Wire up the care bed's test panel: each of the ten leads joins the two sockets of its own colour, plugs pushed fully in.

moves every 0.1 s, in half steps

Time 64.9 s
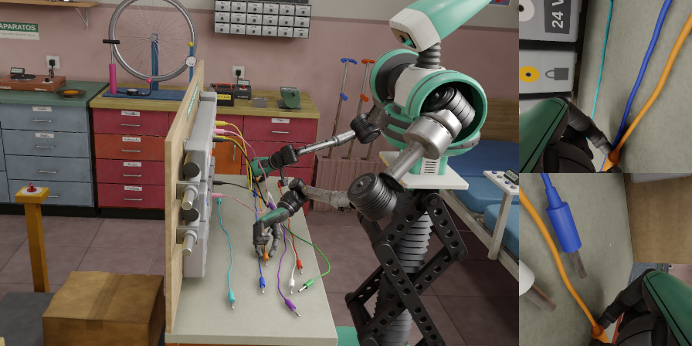C521 R511686719498573568400499497004t515534625i515560627m506543574r490540566l478539560e612628719 L518687578503573432600501505004t515466624i515437627m506457574r490460566l479461560e578622540

R502500502t501504499i501494498 L504502498t500496500i501503499
Rt501508497i502490496m500500498r500501498l501500498 Lt500498500
Rt501513495i502487494m500500497r500500497 Lt500497499i501509498m500500499r500500499l500500499
Rm500500497r500500497l501500497 Lt501493497i502514496m500500497r500500497l500500498
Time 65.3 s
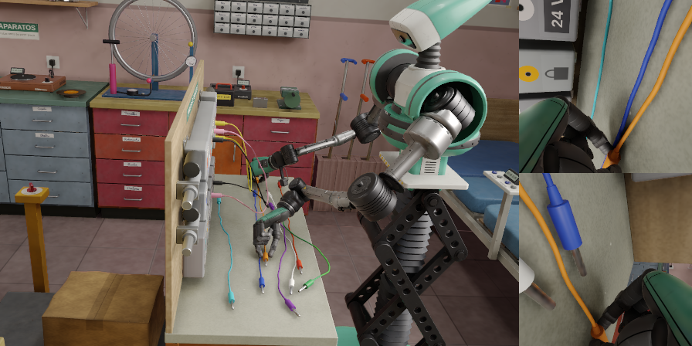C521 R511686719498573568400500497002t515534624i516559626m506543571r490540564l479539558e612628719 L518687578503573432600501505002t515465624i515438626m506457574r490460566l479461559e578622540

Rt501510497i502490497m500500497r500500497 Lt501489496i503518495l500500497
R500496500t501507498i501492498m500500497r500500497l501500498 L502500500t501486495i503519493m500500497r500500497
R500490500m500500497r500500497l500500498 L502492500i503519493m500500497r500500497l501499497
R504474498m500500497r500500497l500500498 L504474502t501486495m500500497r500500497
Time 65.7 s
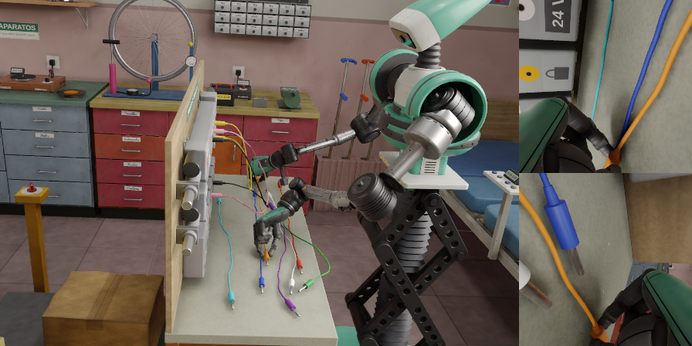C521 R511685719498573568400500497003t515534624i516559626m506544568r490540561l479539555e612628720 L518686578503573432600500505001t515464624i516441626m506456570r490460562l479460556e578622540

R508460492m500500497l500500498 L506454502m500500497r500500497l501499498e490484486
R515446470500496500500m500500497r500501498l500501498 L506442494498506496500m500500497r500500497l500500498
R522436449502490500500m500501498 L507438482496512494500
R526432429502486498500t501508498i502491497l500501499 L509442472496518492500m500500497r500499497l500500498
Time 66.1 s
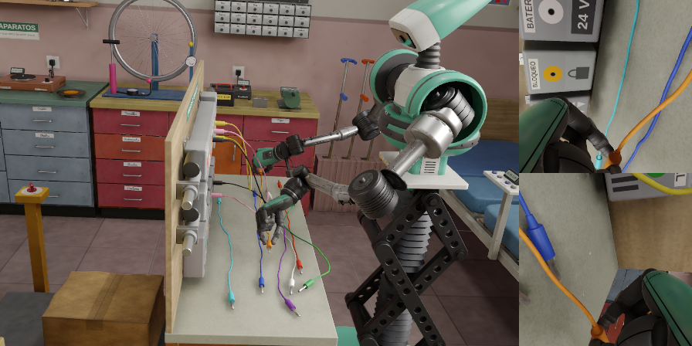C521 R514673712494573568400500492003t515534624i516559626m507544565r490541558l479540553e614626722 L519674576501572431600498499001t515465624i516441626m506456567r490460559l479460553e577618534

R528434419500484498500t501510497i502489496m500501499r500501499l500501499 L511444466496520490500
R526436415500482498500t501512497i502488496m500500498r500501498 L511448464494522490500m500500497l500499498
R525436415500480498500t501514495i502487495l500501499 L507450468494522490500
R522436415502478498500t501515495i502486495m500500499r499501499 L505456474494524490500m500499498r499499499
